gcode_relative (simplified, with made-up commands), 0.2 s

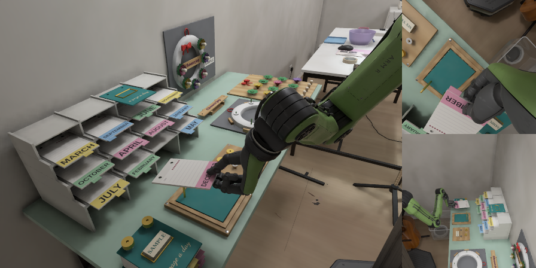R 454 -402 148, 42 -81 -40, -16 36 -92, 0, tips 15 41 122, 23 53 125, 6 53 125, -10 43 56. Base. Camera 727 -77 518, -51 -68 -53, -78 63 -5

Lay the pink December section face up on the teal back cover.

G91 G1 X-20.4 Y-3.5 Z-5.7 A0.3 B-0.7 C-4.8 S0.0
